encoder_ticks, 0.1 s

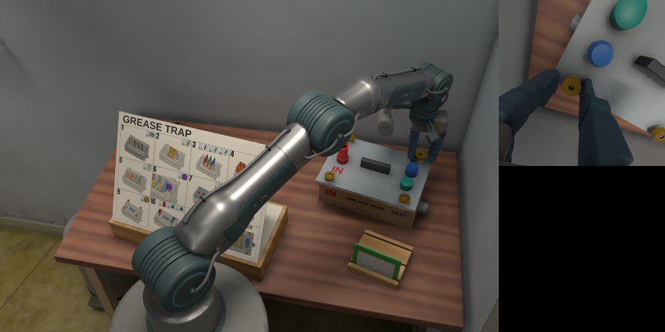R joints 63 63 46 0 71 -42, 368 -672 141, 0 0 -100, 37 93 0, 35. Torso joints 248. Base. Camera -573 -78 1197, 69 -10 -72, -20 -98 -6
2769,2763,2569,2050,2855,1575,35,248,0,0,2048

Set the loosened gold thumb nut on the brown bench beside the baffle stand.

2771,2767,2561,2049,2861,1558,23,248,0,0,2048
